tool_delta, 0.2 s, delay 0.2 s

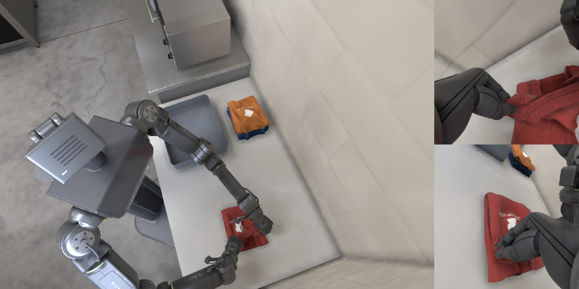R 4 1157 17, 1 100 0, 36 0 93, 0, tips 13 31 106, 19 42 106, 5 43 107, -10 38 102, -24 40 92. L 144 1158 74, 6 100 -6, -70 9 71, 0, tips 11 -32 105, 15 -42 105, 2 -42 105, -11 -38 102, -23 -40 92. Base. Camera 1208, -5 92 40, 100 5 0

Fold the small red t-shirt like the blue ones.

R500500500500500500545t500475499i498527501m499526500r499530500l499531501 L500500500500500500544t501525499i504470500m501474500r499468501l499466500 B500500500
